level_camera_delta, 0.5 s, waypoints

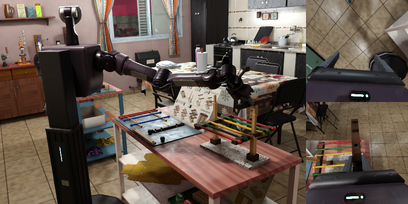R 426 397 1308, 56 75 36, 55 0 -84, 27. L -764 659 2095, -4 99 15, 93 9 -35, 110. Base. Camera 725, -1 27 96, 100 5 0

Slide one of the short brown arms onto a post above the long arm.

R500532499500500500473 L500500500500500500500
